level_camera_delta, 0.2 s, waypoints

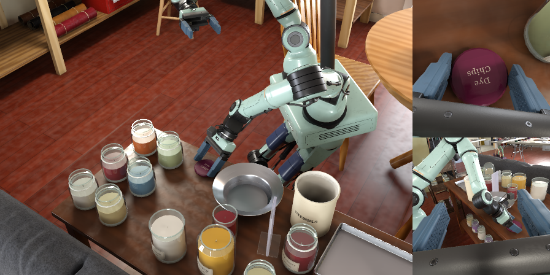R -26 741 1387, 38 7 -92, -92 -7 -39, 94. L -32 1067 1059, -56 76 -33, -51 0 86, 78. Camera 1090, -2 66 75, 100 3 0

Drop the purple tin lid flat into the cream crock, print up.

R500500500 L500456500500500500490
